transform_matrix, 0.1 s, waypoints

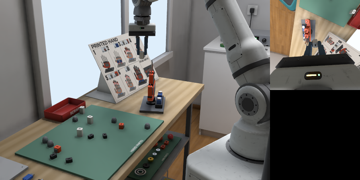R 659 -67 257, 0 0 -100, 65 76 0, 20. Base. Camera -359 812 600, 72 -59 -36, -64 -77 0
matrix: -0.759 0.651 -0.003 0.659 0.651 0.759 0.001 -0.067 0.003 -0.001 -1.000 0.257; gripper: 0.020
base: 0.000 0.000 0.000

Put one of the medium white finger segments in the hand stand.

matrix: -0.707 0.708 -0.005 0.648 0.708 0.707 -0.004 -0.088 0.000 -0.006 -1.000 0.258; gripper: 0.000
